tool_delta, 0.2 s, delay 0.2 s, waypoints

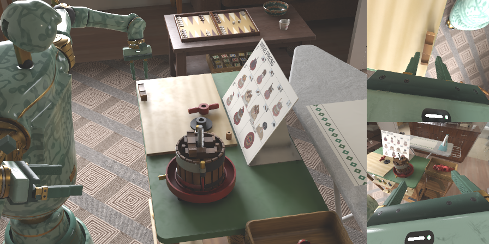R -264 721 780, 82 38 43, 54 -26 -80, 110. L -205 1083 1782, 6 95 -31, -98 0 -21, 38. Base. Camera 1172, -2 60 80, 100 3 0

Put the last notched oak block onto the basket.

R500501500 L494499506500499500500
